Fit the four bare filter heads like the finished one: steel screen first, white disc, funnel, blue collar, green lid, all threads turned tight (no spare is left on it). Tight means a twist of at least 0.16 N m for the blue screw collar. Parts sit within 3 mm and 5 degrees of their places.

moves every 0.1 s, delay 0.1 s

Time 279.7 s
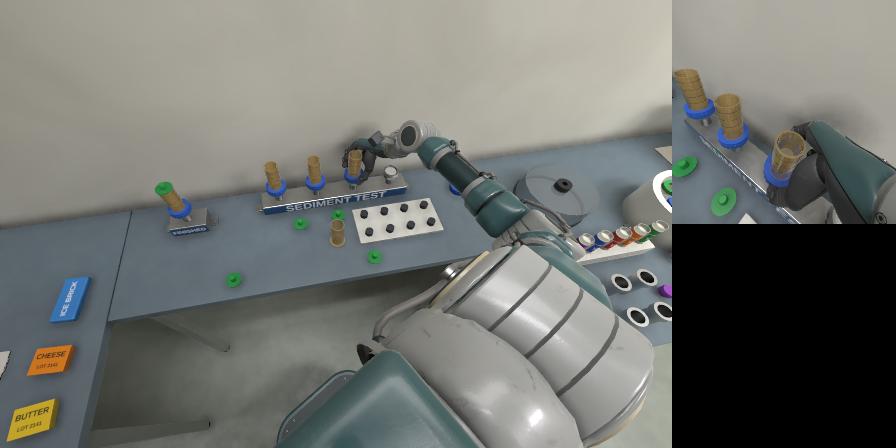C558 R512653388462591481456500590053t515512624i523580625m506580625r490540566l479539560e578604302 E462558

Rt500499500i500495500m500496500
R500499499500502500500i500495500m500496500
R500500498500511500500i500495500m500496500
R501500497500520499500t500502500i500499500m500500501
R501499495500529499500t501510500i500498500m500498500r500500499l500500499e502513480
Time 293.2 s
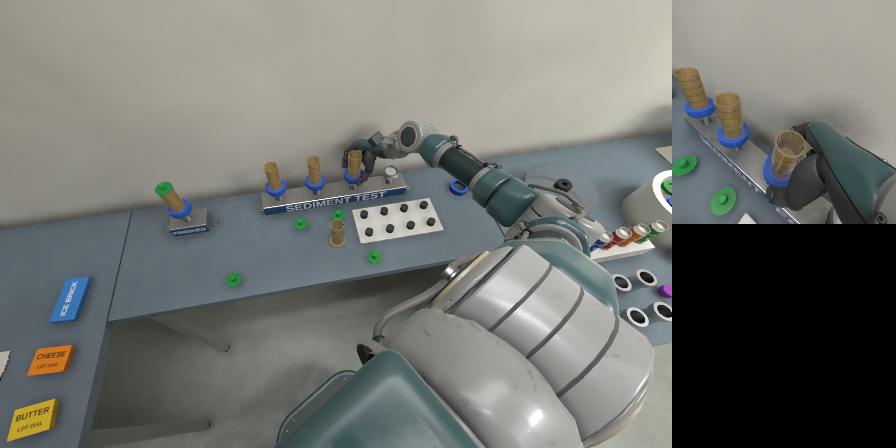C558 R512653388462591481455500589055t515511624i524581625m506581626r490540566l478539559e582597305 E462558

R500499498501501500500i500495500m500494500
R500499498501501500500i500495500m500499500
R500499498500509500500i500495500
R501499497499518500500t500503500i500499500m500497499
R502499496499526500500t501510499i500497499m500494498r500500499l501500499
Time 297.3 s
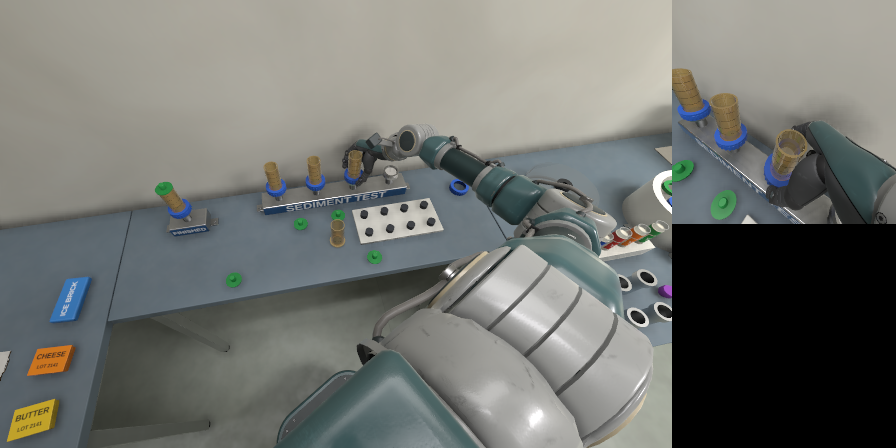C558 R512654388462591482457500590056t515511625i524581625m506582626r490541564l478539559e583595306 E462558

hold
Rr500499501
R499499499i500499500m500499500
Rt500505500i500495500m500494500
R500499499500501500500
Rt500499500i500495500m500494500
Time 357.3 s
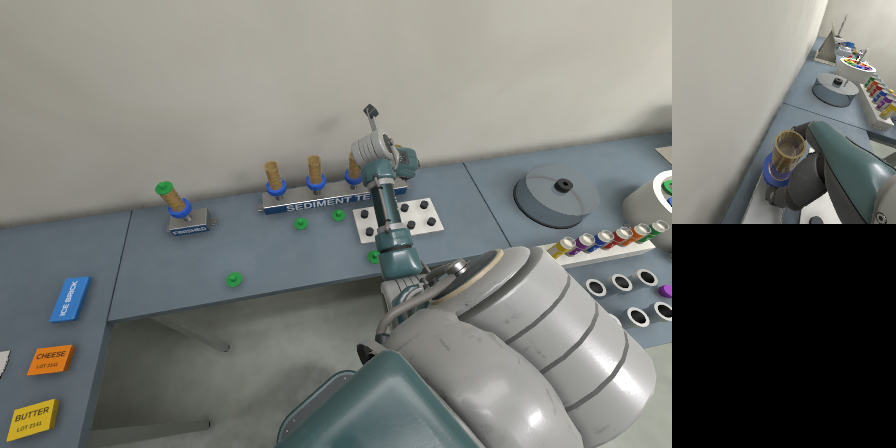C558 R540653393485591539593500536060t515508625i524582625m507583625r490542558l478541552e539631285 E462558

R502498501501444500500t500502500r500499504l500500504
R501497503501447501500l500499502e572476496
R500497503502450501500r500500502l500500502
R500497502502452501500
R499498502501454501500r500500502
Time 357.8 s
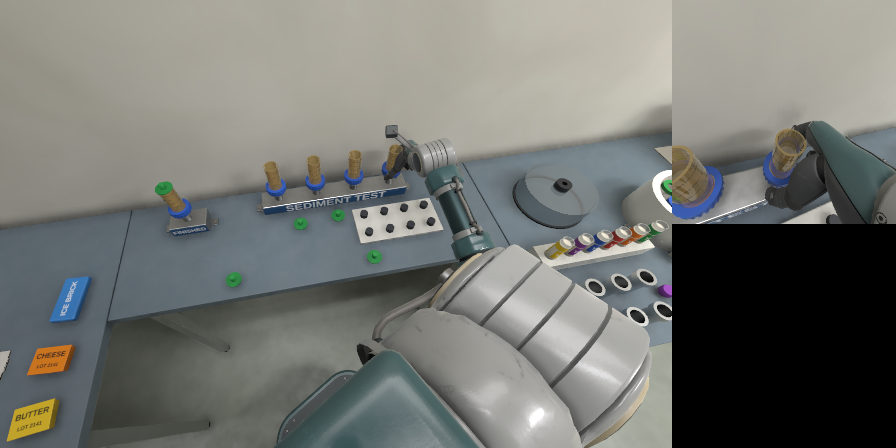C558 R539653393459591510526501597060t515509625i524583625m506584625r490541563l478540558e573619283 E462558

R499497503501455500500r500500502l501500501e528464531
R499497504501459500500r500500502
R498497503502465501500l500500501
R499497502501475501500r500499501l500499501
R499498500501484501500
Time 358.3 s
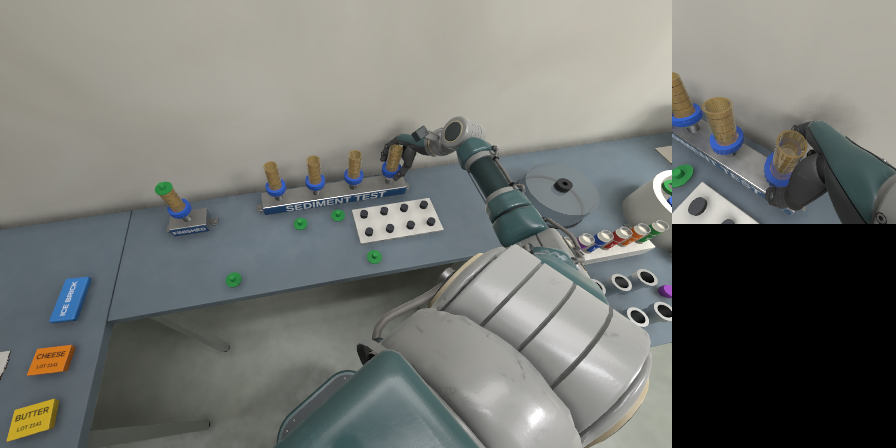C558 R539653393461591483461500592060t515509625i524583625m506584625r490541565l478539559e579606298 E462558

hold
R500499498500498500500
hold
hold
Rt500501500i500498500m500498500
R500498499501501500500t500504500i500495500m500495500
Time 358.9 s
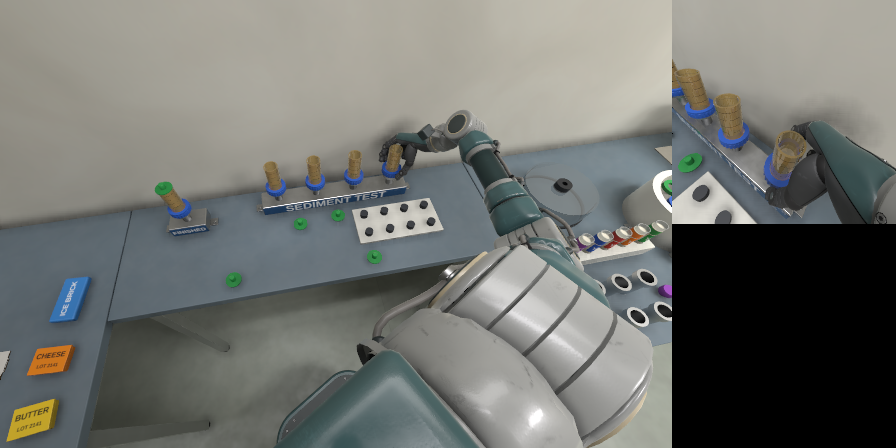C558 R539653393462590481455500589059t515509625i524583625m506584625r490540566l479539559e578605300 E462558

Ri500495500
Rt500504500i500495500m500495500
Rt500499500i500495500m500495500
R499500499500502500500i500495500m500495500
R500500498500510500500i500495500m500495500
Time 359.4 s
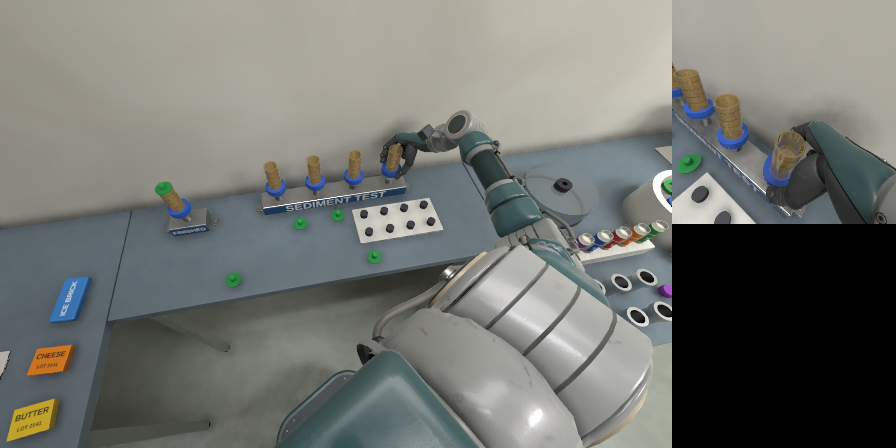C558 R539652393462591482457499590050t515510625i524575625m506576625r490540566l479539559e579606299 E462558

R501499496499521500500i500495500m500501500
R502499495499532500500t500501500i499500500m500499500
R502500494499539500500t500508500i499497500m500496499r500500499l500500499e501517470
R501500494500543500500t501514499i499493499m500492498r500500497l501500497e486528471
R500500495500545500500t501517497i499490498m500489497e469536475
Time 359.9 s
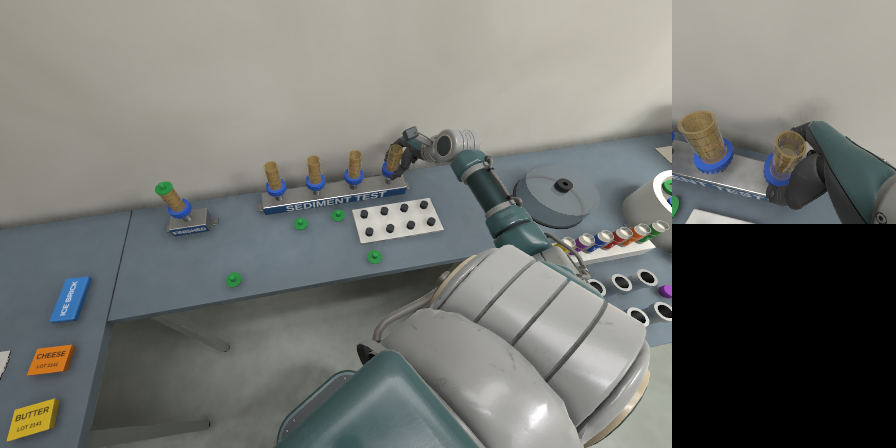C558 R539652393458591505512500599047t515514625i524575626m506577626r490540564l479539558e579613286 E462558

R500499495500546500500t501515498r500500497l501501497e454538482
R500499495499549500500r500500497l501501497e440536491
R499499495499553500500t500514498r500500497e430531501
R498499495499557500500r500500497l500500498e425522513
R497499495499559500500t500515498r500501497l500500498e425510525
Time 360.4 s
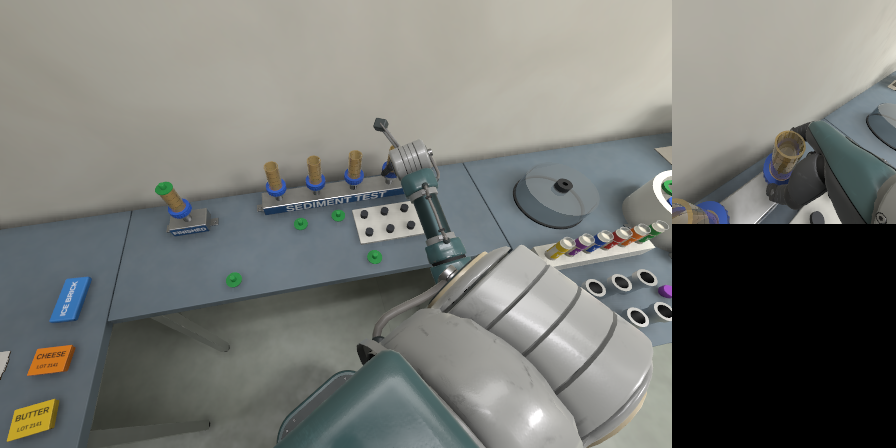C558 R540652393477590537585501552046t516513625i525574625m507575625r490540560l479540554e549630283 E462558

R496499496499553500500e435499531
R496499496499543500500e450492530
R496498497499530500500t500516498m499491498r499501498l500501499
R497498497499518500500
R498499498499509500500
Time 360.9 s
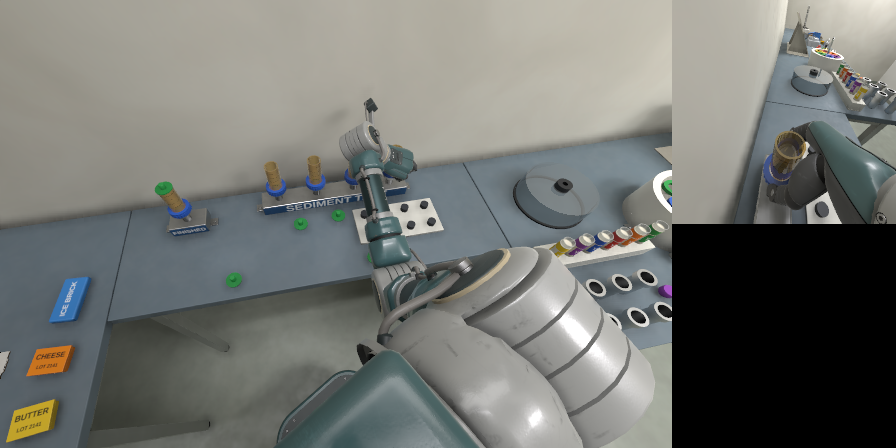C558 R540652392505590543599500487046t515513624i525573625m506575625r490541557l479541552e526628294 E462558

Rr500502499l500501499
hold
hold
Rt500511499i499494499m500494499
R499499497500497500500t500503500i500498500m500498500r500499500
R500499498500487500500t500499500i500501500m500501500
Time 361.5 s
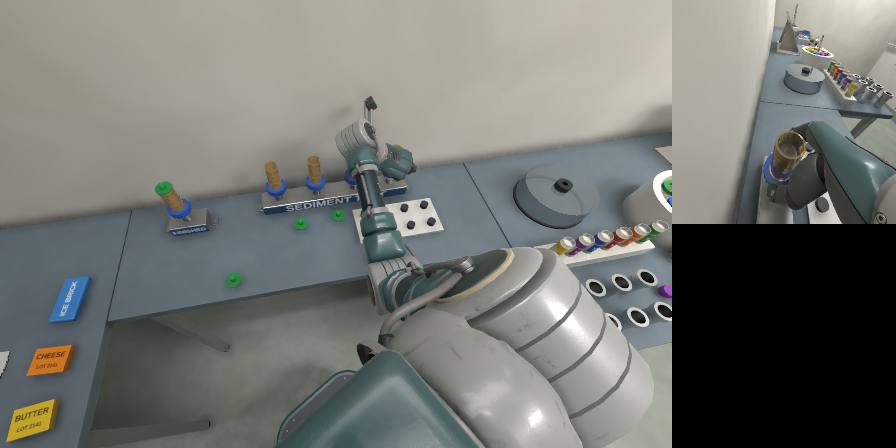C558 R540652392507590543599500485047t515513625i525574625m506576626r490543556l478542551e526628295 E462558

R501499498500475500500t500499500i500501500m500501500
R503499499500460500500t499498500i500502500m500502500e544508474
R504499500500449500500t499498500i500502500m500502500
R503499501501443500500t499496500i500503500m500504500e573494475
R502499502501442500500t500497500
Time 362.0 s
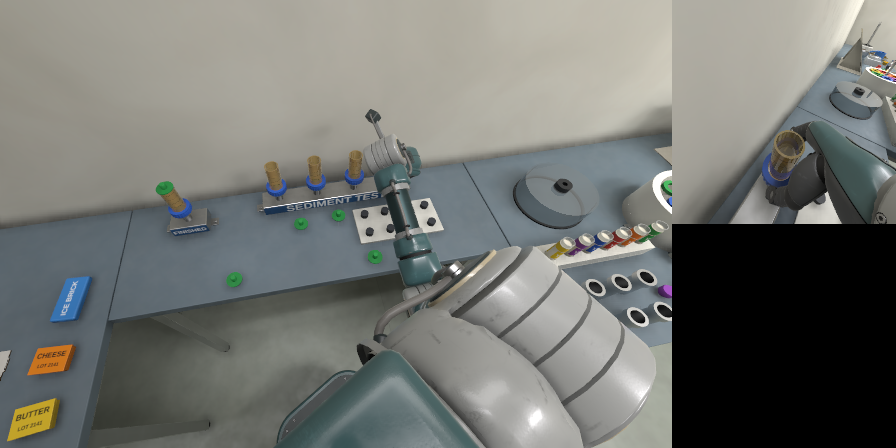C558 R540653393477591535584500555054t515510625i525578626m506579626r490542556l478542551e550630283 E462558

R501498502501446500500t500500499i500504500m500503500r500499502l500499501
R500498502501451500500t500503500i499503500r500499506l500499503
R499498502501454501500r500499506l501497504
R499499502501456501500r500499503l501499505
R500499502501457500500t500501500r500500502e527463530
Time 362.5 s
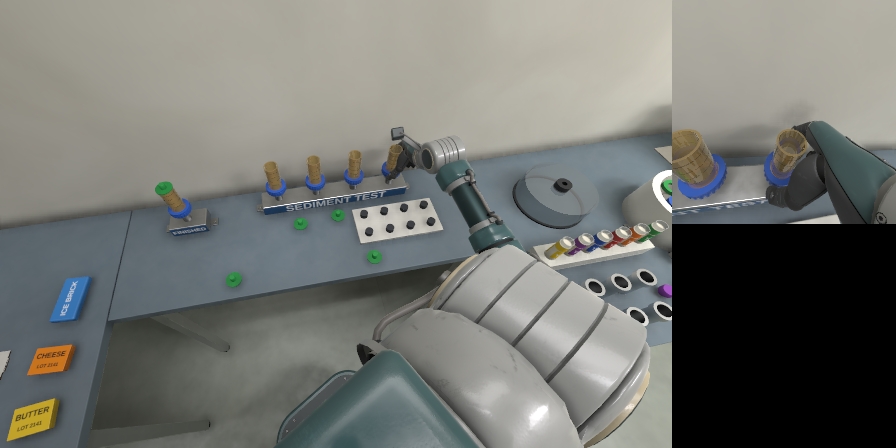C558 R539653393458591504510500599056t515511625i524581626m506582626r490540562l479539555e580613287 E462558

R500498502501460500500r500500502l500500503
R499497503501465501500
R498498502500474501500r500500502l500500502
R498499500500483500500r500500502
R499499499501492500500r500500502
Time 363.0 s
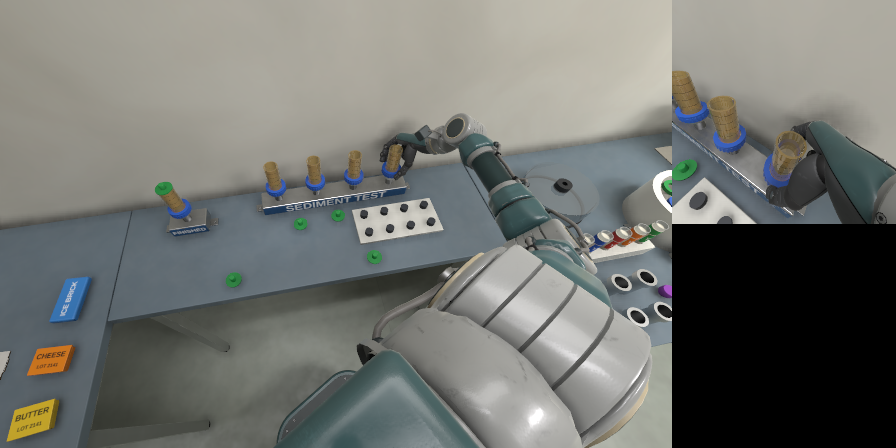C558 R538653393462591482457500590056t515511625i524581626m506582626r490540565l478539559e580604300 E462558

R501498498501497500500
hold
R500499499
Rt500501500i500499500m500498500
R499499499500501500500t500505500i500495500m500494500
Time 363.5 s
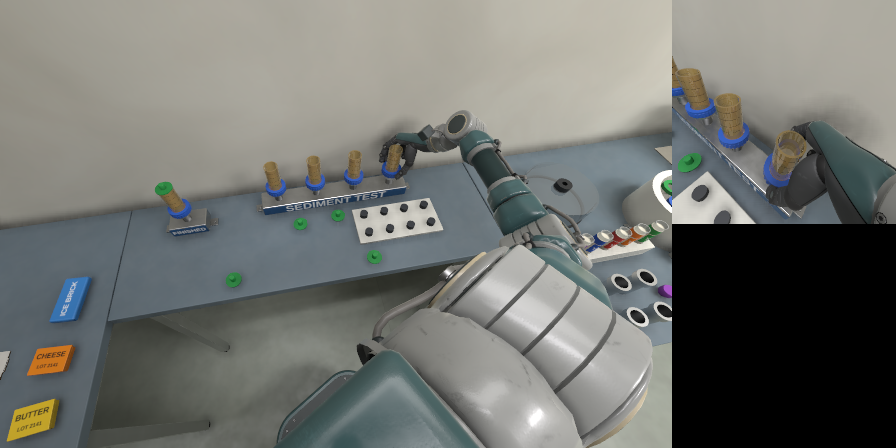C558 R539653393462591481455499589055t515511624i524581626m506582626r490540566l478539559e580604300 E462558

Rt500501500
R500500498500501500500i500495500m500494500
R500500499i500495500m500494500
R500500498499508500500i500494500m500499500
R501499497499517500500i500494500m500500499
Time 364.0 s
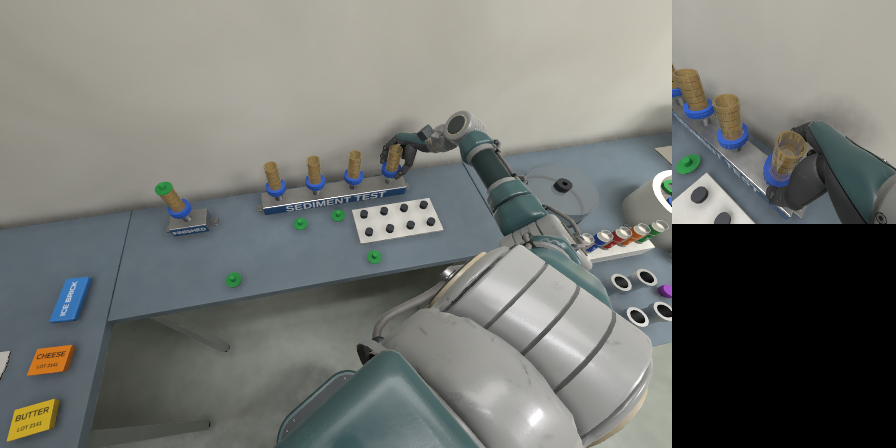C558 R539653393461591483459500591049t515510624i524574626m506575626r490540566l478539559e581604299 E462558

R502499495499528500500t500507500i500498500m500496499
R502500495500536500500t501514499i499496499m500492498r500500497l501500498e507512472
R501499495500539500500t502519498i498492498m500488497e496521472
R500499495500541500500i498490498r500500497l501500497e480531475
R500499495500543500500t501516498r500500497
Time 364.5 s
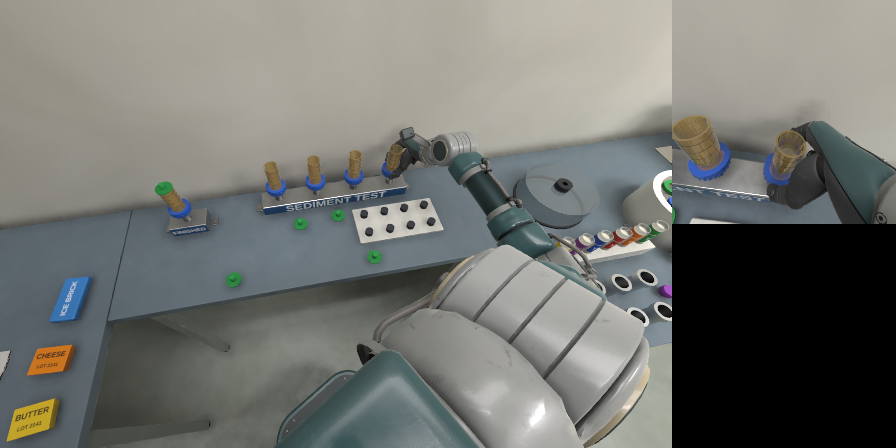C558 R539653393458590508519500598046t515514625i524574626m507576626r490540563l479539557e580612286 E462558

R500499495499546500500l500500498
R500499495499550500500r500500497l500500498
R499499495499555499500
R497500495499558499500r500500497l500501498e426520519
R496499496499558500500e429507529
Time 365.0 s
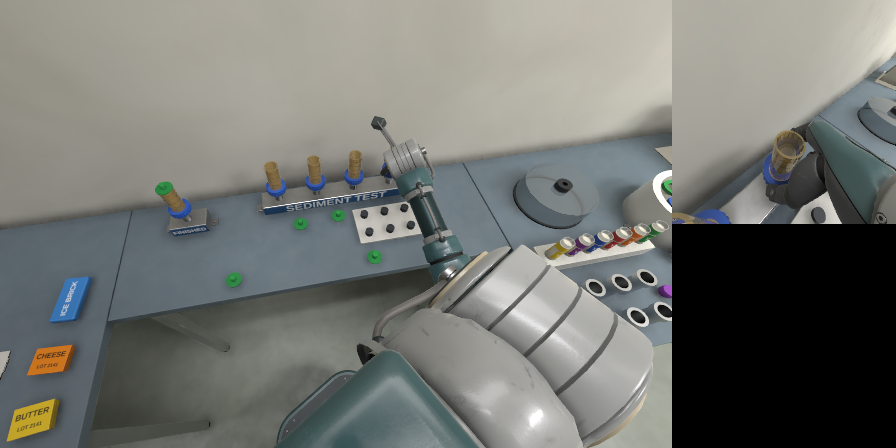C558 R540653393481590538590500544046t516513625i524574626m507575626r491540559l479540554e549629285 E462558

R496499497499549500500m499490497r500501498l500501498e441498532
R496499498499537500500e455492529
R497499498499524500500e472492521
R498499498499514500500i499492498r499501499l500501499
R498499498499506500500
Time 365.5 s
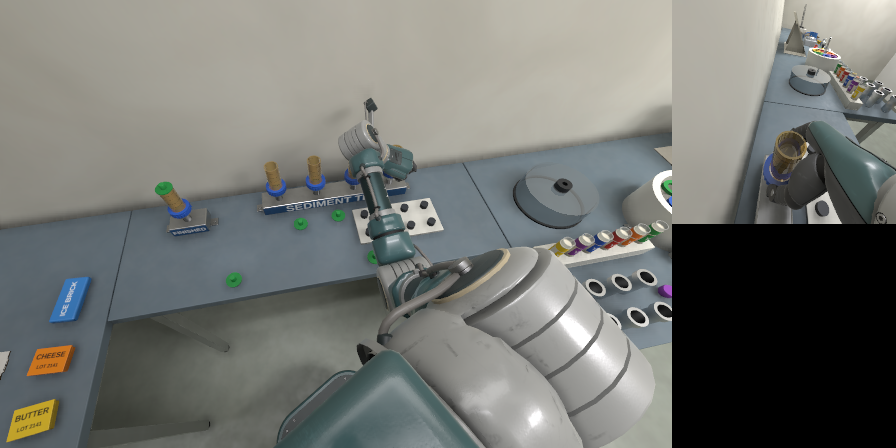C558 R540652393506590542599500486046t515513625i524573626m506575625r490541557l478541552e529627296 E462558

hold
Rt500517497r500502499
hold
Rt500513498i499494499m500493498r500501500
Rt500504500i500498500m500497500r500499500
R499499498500497500500t500499500i500501500m500501500
R500499498500487500500t500498500i500501500r500499500
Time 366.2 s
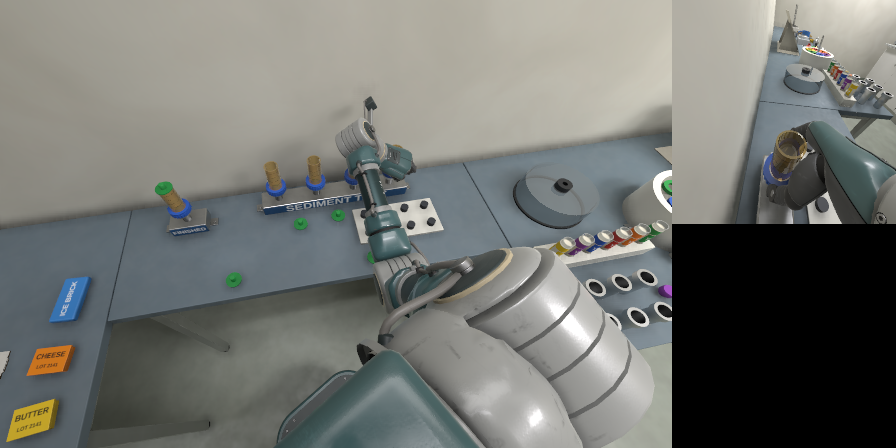C558 R540652393507591542599500485048t516512625i524575626m506576626r490542556l478542551e529627296 E462558

R502499499500475500500t500498500i500501500m500501500
R504499500501460501500t500497500i500501500m500502500e546507474
R504500501501449501500t500496500i500503500m500504500e563501470
R503499501501443500500e573491474
R502498501501442500500t500501500i500505500m500503500r500499502l500499501
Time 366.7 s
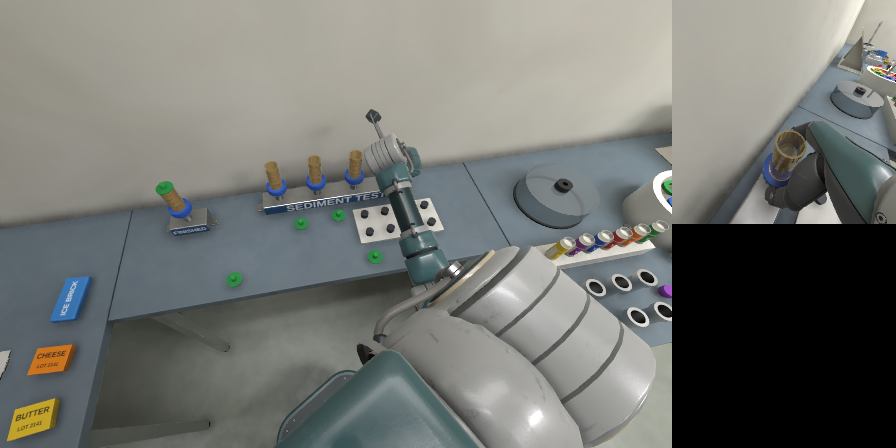C558 R540653393477591535584500555056t516508625i524578626m506580626r490542556l478542551e554628284 E462558

R501497501501447500500r500497503l501497503
R500497502501452501500t499503500r500499506l501498505
R499498502501455501500
R500499502501457501500r500500503l500500503
R500499502501459500500t500501500r500500502
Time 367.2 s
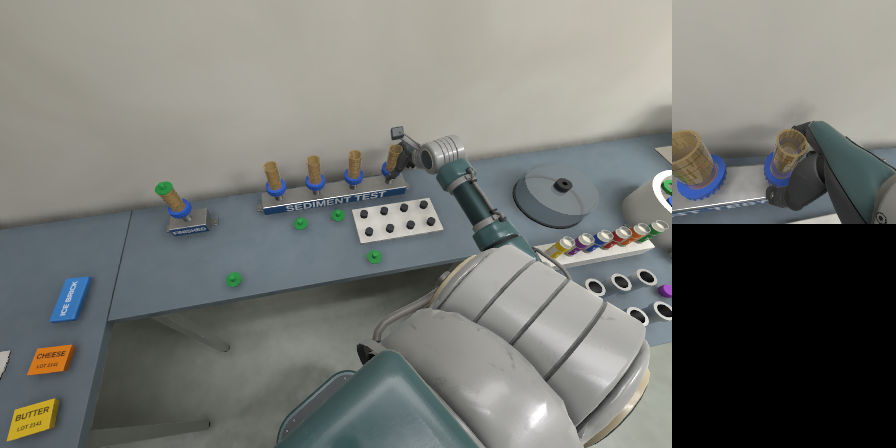C558 R539653393458591504512501599056t515511625i524582626m506582626r490540562l479539556e582610287 E462558

R500498503501462500500t500501500r500500502l500500502
R499498503501465501500r500500502
R498498502501472501500r500500502l500500502
R498497500501481501500r500500502
R500498499501490500500
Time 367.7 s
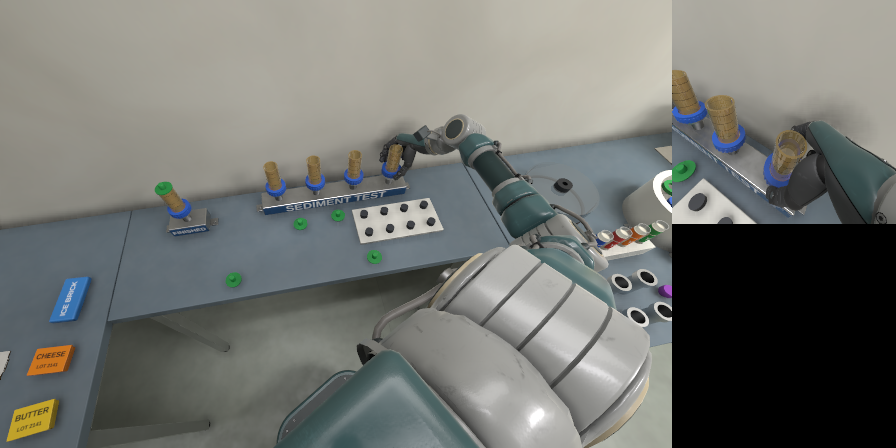C558 R539653393461590482458500591056t515511625i524582626m506582626r490540566l478539559e582602300 E462558

Rt500501500
R500499498
Rt500502500
Rt500501500
Rt500505500i499495500m500495500
R500499498500501500500t499500500
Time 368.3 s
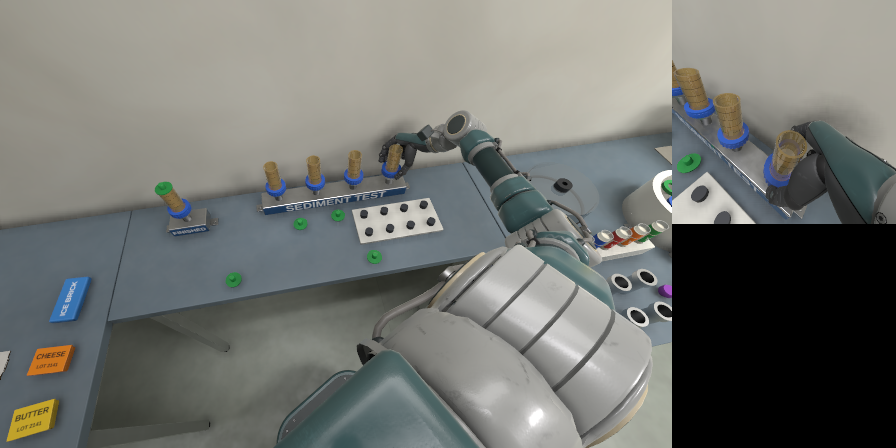C558 R539653393462591481455500589054t515511625i524581626m506581626r490540566l478539559e582602301 E462558

Rt500499500i500495500m500494500
Rt500499500i500494500m500494500
R500499498499506500500i500494500m500494500
R501500497499515500500i500494500m500500499
R502500496500525500500t500504500i500498500m500497499e506512476
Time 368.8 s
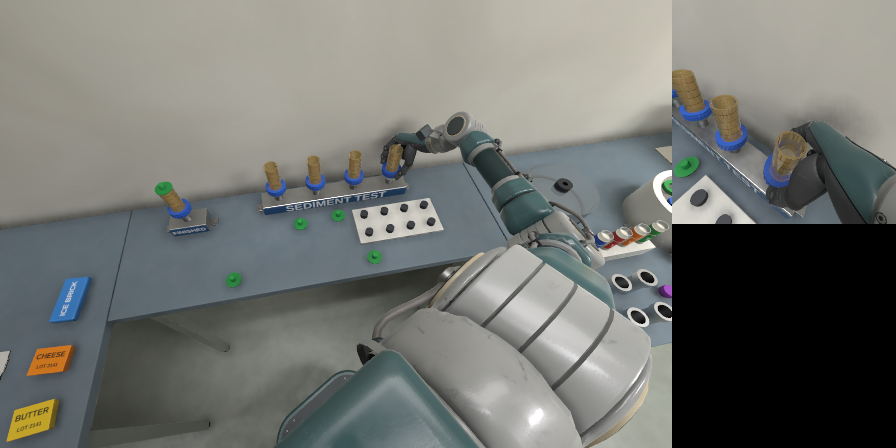C558 R539653393460590485465501594049t515510625i524573626m506575626r490540566l478539559e584602298 E462558

R502500495500534500500t501511499i499495499m500494498r500501498l501500499e500521470
R502499494499540500500t501517498i499492498m500490498r500500497l501500497e493526470
R501499494499542500500t501517498i499490498m500489497e482531473
R501499495500543500500t501515498m500488497r500500497l501500497e468537478
R501499495500545500500t501514498i498489497r500500497
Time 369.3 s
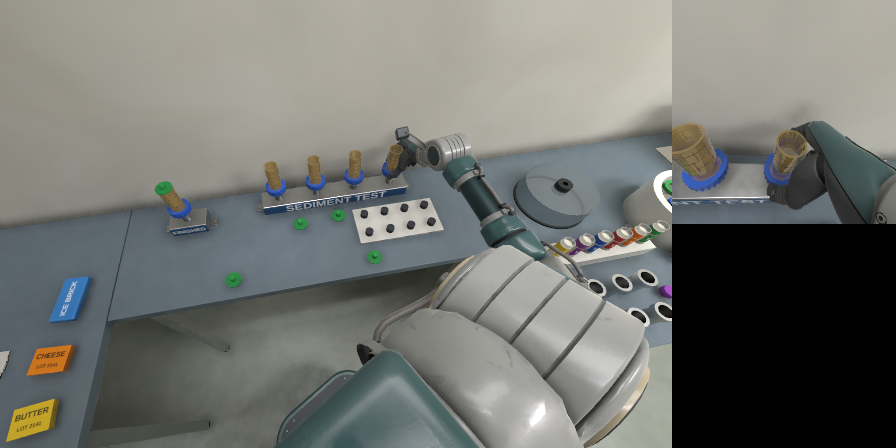C558 R539653393459590513531500595046t515514624i525574626m507576626r490540563l479539556e577616284 E462558

R500499495499550500500r500500497l500500498
R499499495499554499500r500500497l500500498
R498499494499557499500e427521515
R498499495499559500500t499516498i498491498m499490497r500501497l500501498e428509526
R497499496499552500500e438499531
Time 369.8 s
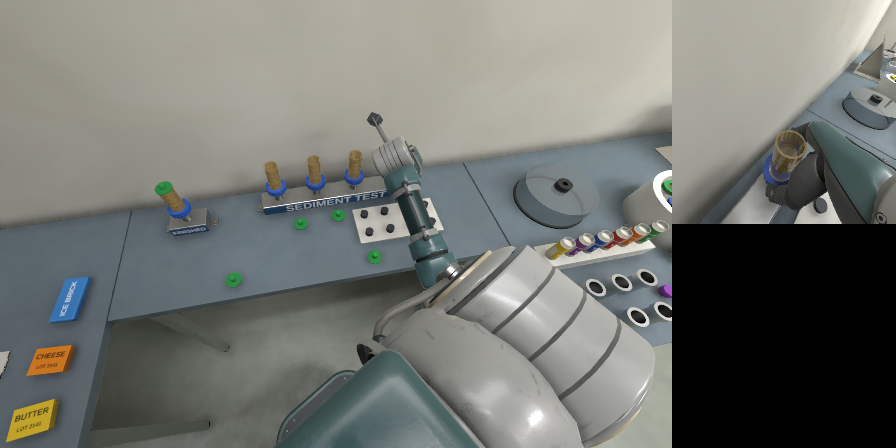C558 R540653393487590541596501529046t516512624i524572625m507574625r491540559l479540553e543630287 E462558

R496498497499540500500
R497498497499527500500i499492499r499501499l500501499
R498498497500516500500
R498498497500508500500
Rt500517498r500501499l500501499
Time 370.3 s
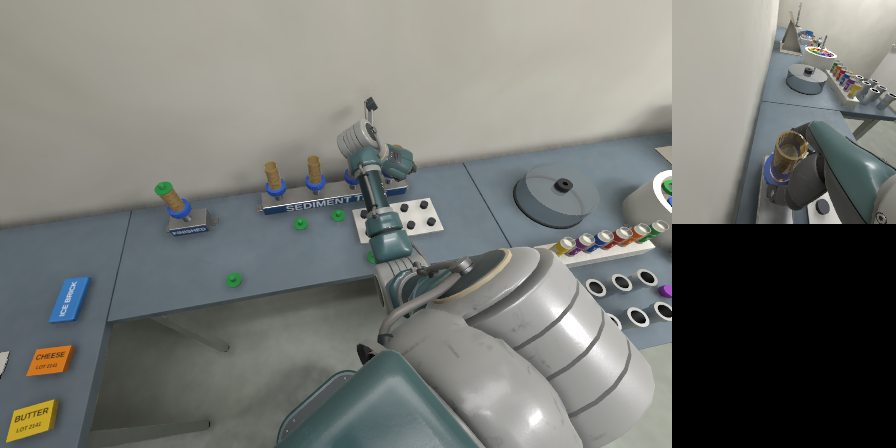C558 R540652393507590542599500484046t515513624i524572625m506574625r490541557l478541552e528627296 E462558

hold
hold
R499499498500499500500t500510499i499495499m500494499
R499499498500497500500t500502500i500499500m500499500
R500499498500487500500t500499500i500501500m500501500
R501499498500475500500t500498500i500501500m500501500
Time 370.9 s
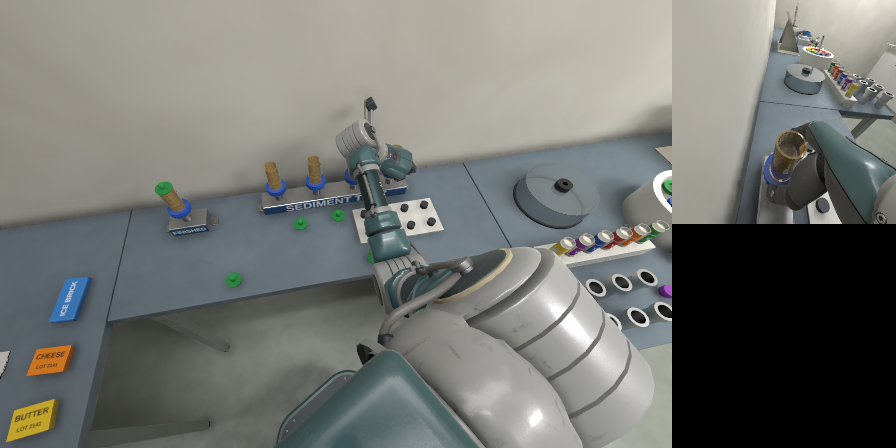C558 R540653393506591542599500486048t516512625i524574626m506576626r490542556l478542551e530628295 E462558

R503499499500460501500t499498500i500501500m500501500e546507474
R504499500500449501500t499497500i500502500m500502500
R504499501501443500500t499497500i500507500m500506500r500498502l500499501e573491474
R502499502502442500500t500499500i499507500r500499504l501498505e576479484
R501498502502447500500t500502500i499504500m500503500l500499503
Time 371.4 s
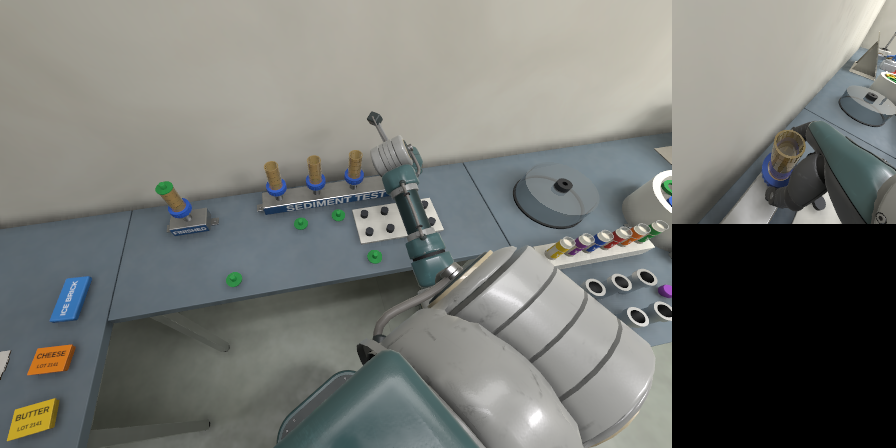C558 R540653393474591532578500563057t515508625i524580626m506580626r490541557l478541552e561626282 E462558

R500498501501452501500t500503500r500500506l501499506
R499498502500455501500t500503500
R499498502501457501500r500499505
R500498502501459500500r500500502e525463527
R500499502501462500500r500500502l500499501
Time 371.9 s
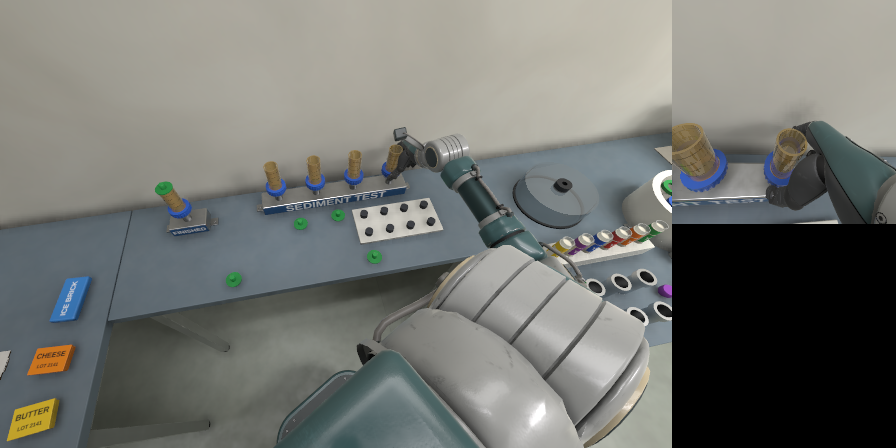C558 R539653393458591501504501600056t515511625i523582626m506582626r490540565l479540559e584607290 E462558

R498498503501465501500
R498498502501472501500l500500501
R498498500501482501500
R499498498500490500500
hold
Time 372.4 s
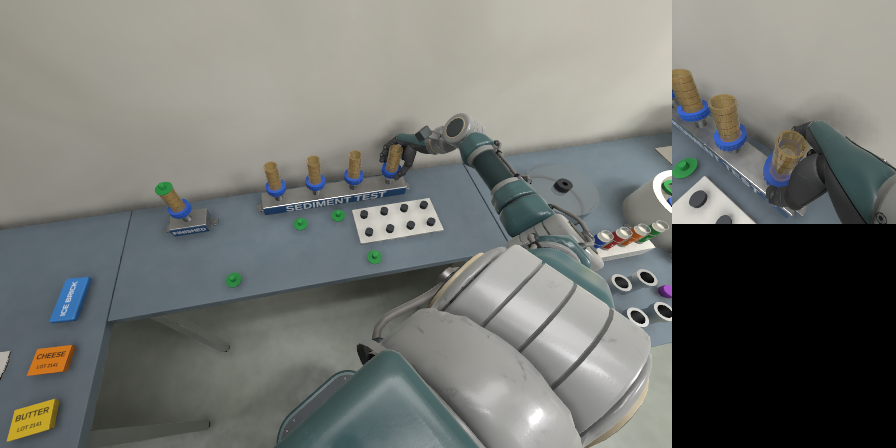C558 R539653393461590482457500590056t515511625i523582626m506582626r490540566l479539560e582602300 E462558

R500499499
hold
hold
Rt500505500i500496500m500494500
R500499498501501500500
Rt500499500i500495500m500494500
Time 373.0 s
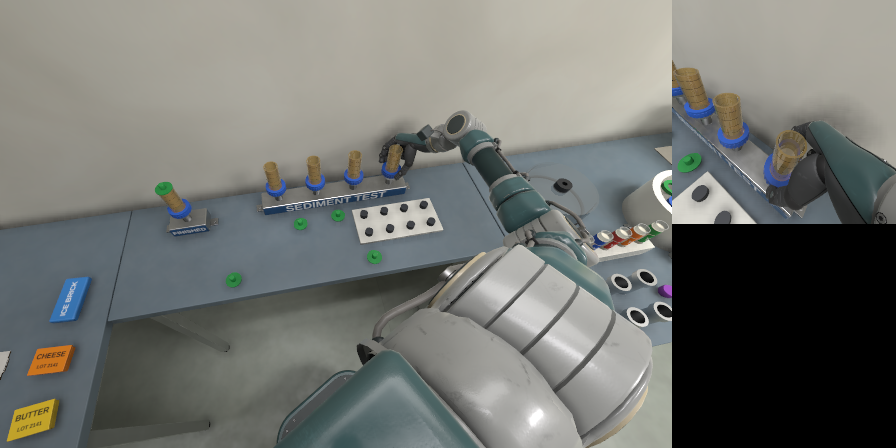C558 R539653393462591481455500589052t515512625i523580626m506579626r490540566l479539560e582602301 E462558

R500499499500503500500t500499500i500495500m500494500
R501499498499511500500i500494500m500499500
R502500497499520500500i500494500m500500499
R502500495500530500500i500498500m500498499e504516473
R502499495500537500500t500507500i500496499m500494499r500500499l500500499e496525469
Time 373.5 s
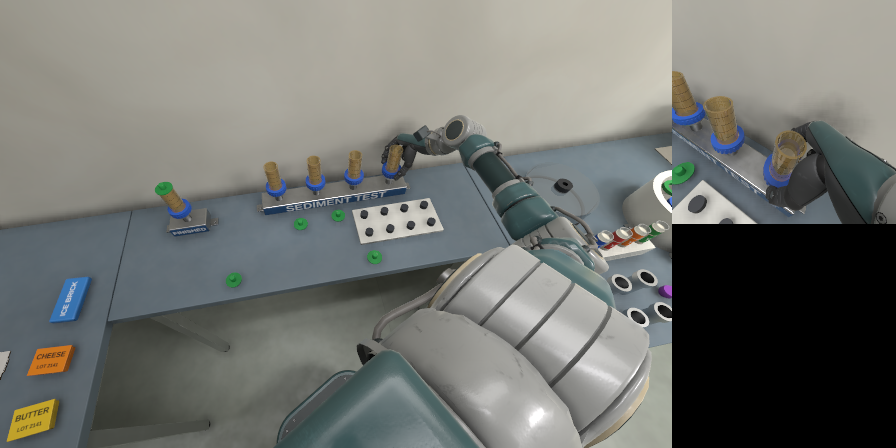C558 R539653393459591489475501597050t515511625i524574626m506577626r490540566l479539560e584604293 E462558

R501499494500541500500t501514499i499492498m500490498r500500497l500500497e487530471
R501499495500542500500t501518498i499489498m500488497l501500497e474534476
R501499495500543500500r500500497
R500499495499547500500r500500497l501501498
R500499495499552500500r500500497l500500498
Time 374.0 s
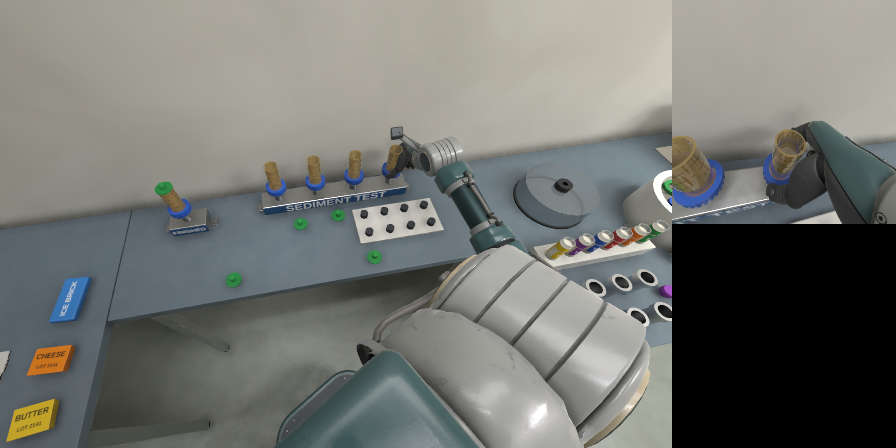C558 R539653393462590520547500589046t516514625i525574626m507576626r490540563l479539557e568623281 E462558

R499499495499556499500i498490498r500500497l500500498e428527510
R498499496499558499500t499517497r500500497l500500498e426515523
R497499497499555500500e432503531
R497499497499545500500r500501497l500501498
R497498498499533499500
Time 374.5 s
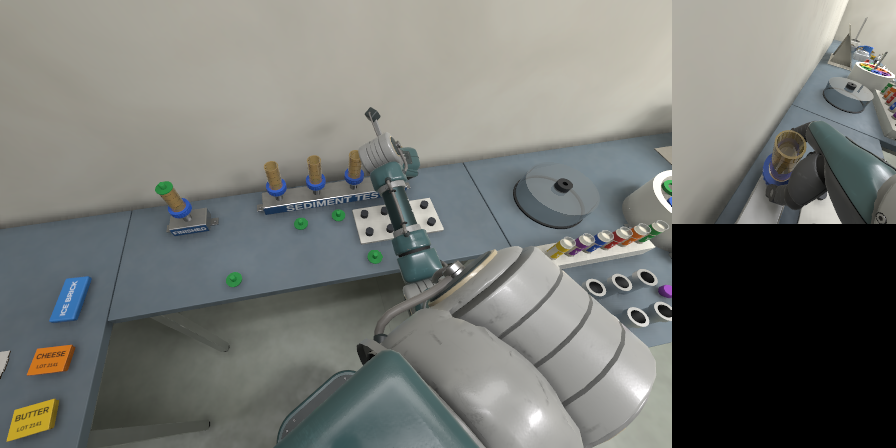C558 R540653393495590542599501511046t515512625i524573626m507574626r490540559l479540553e535629292 E462558

R498498498500521499500
R499498499500511500500i499492498r499501499l500501499
hold
R499499498500501500500
Rt502518498r500502499
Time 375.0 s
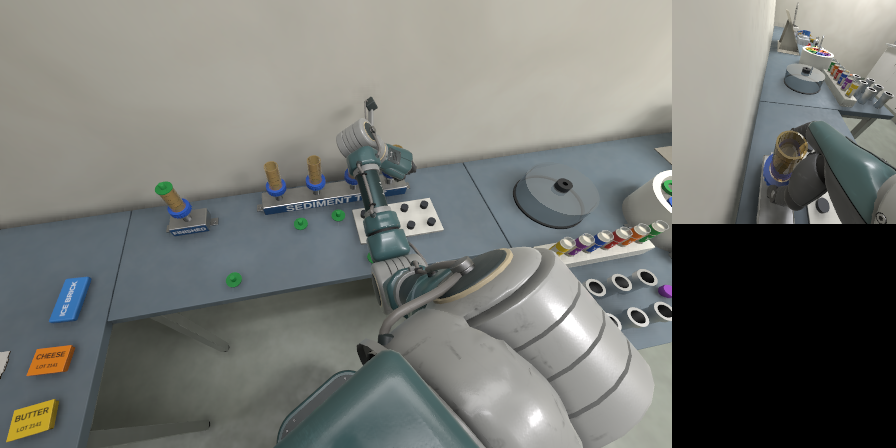C558 R540653393507591542599500484046t514512624i524572625m506574626r490542557l478541552e528627296 E462558

hold
Rt501511499i499495499m500494498r500501500
R500498499500499500500t500502500i500499500m500499500r500499500
R500498499500494500500t499499500i500501500m500501500
R501499499500484500500t499498500i500501500m500501500r500499500
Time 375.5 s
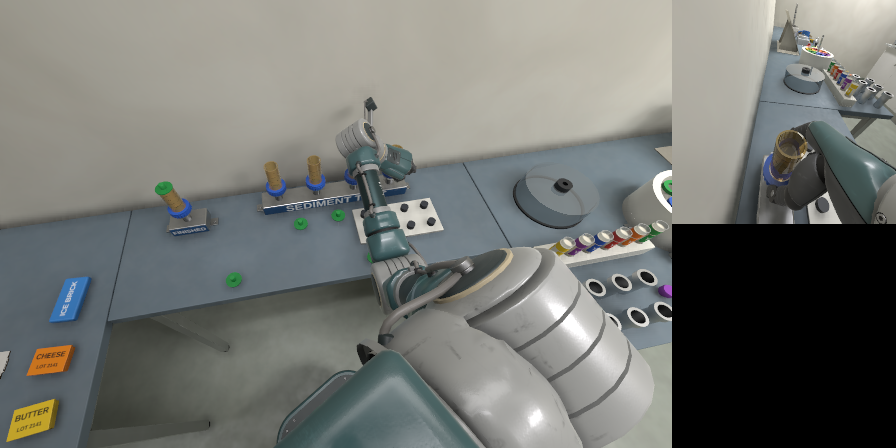C558 R540653393507591542599500485048t515512625i525574625m506576626r490542556l478542551e528628296 E462558

R502499499501472500500t500498500i500502500m500502500
R504499499501457500500t500497500i500502500m500502500e552506472
R504499500501447500500t500497500i500503500m500504500e568499471
R504499500501442500500t500499500i500504500r500500501l500500501e575488477
R502498501501443500500t500502500i499505500m500503500r500500503e574477487
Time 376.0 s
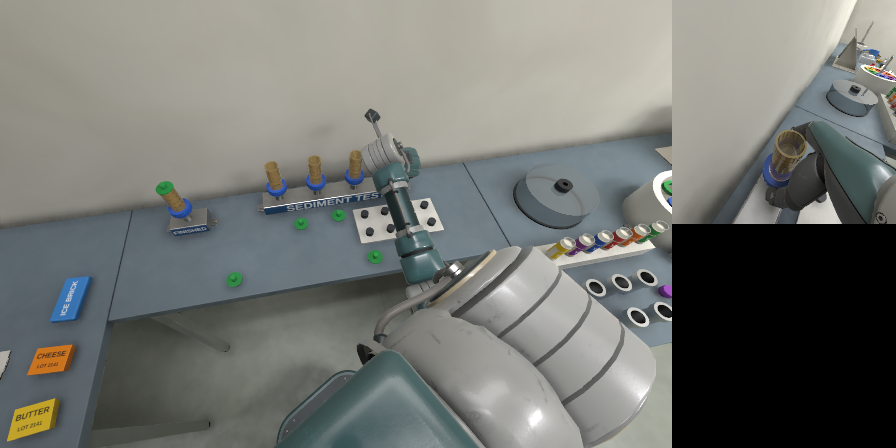C558 R540653393479591536586500551055t515508625i525577625m506580626r490542556l478542551e555628283 E462558

R501498502501448500500t500503500r500499503l501498505
R500498502501453501500r500498507l500499504
R499499502500456501500l500499502
R499499502500458500500t500501500l500500502
R500499502501460500500r500500502e520466528
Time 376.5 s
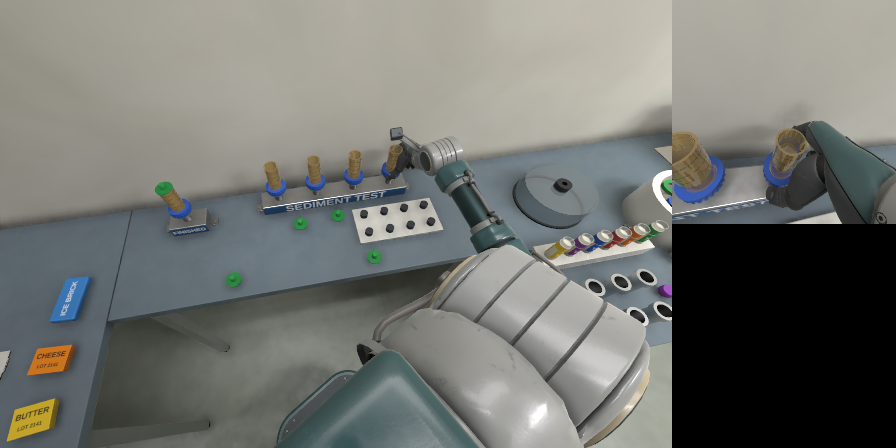C558 R539654393459591505514501599056t515511625i524582625m506582626r490540564l478540556e583609288 E462558

R500498502501463501500r500500502
R499498502501467501500l500500502
R499498502501475501500
R499498500500484500500
R499498498500492500500l501499501
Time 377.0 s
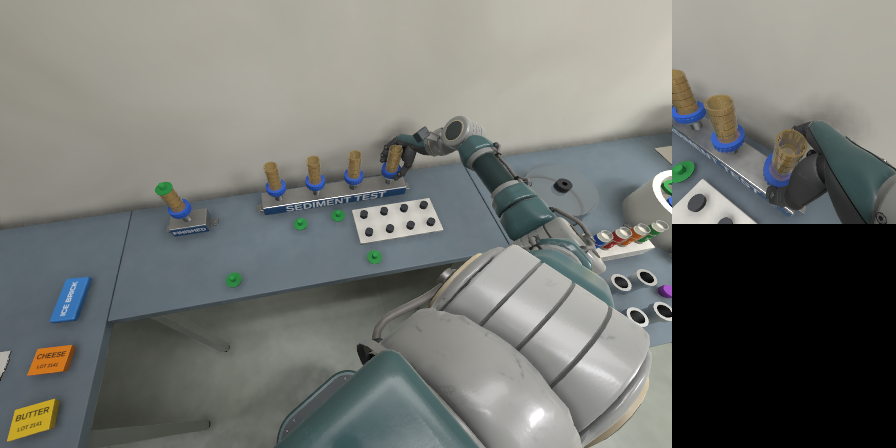C558 R539654393461591483459500591056t515511625i524582625m506582626r490540566l478540559e582602300 E462558

Rt500501500
hold
hold
R500500499500501500500t500501500i500498500m500498500
Rt500505500i500495500m500494500
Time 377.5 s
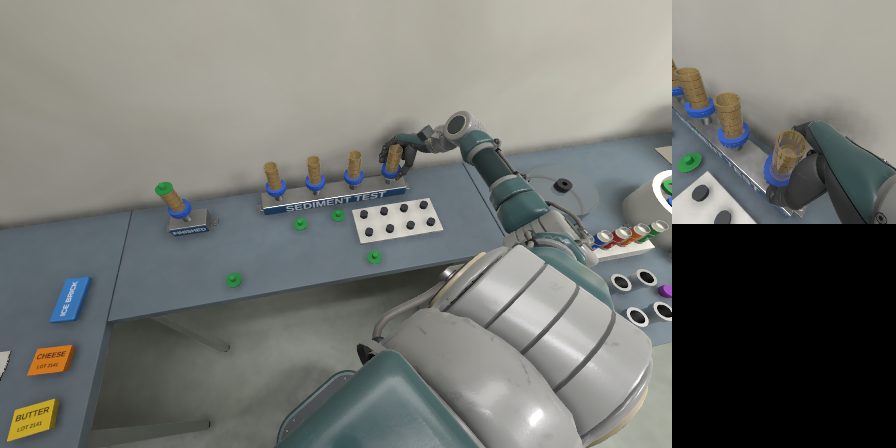C558 R539653393462590481455500589055t515511625i524581625m506581626r490540566l479539559e581602301 E462558

hold
R500499498501503499500t500499500i500495500m500494500
R500499498500511499500i500495500m500499500
R501499497500520500500i500495500m500499499
R502499496500530500500t500503500i500499500m500497499e503517473
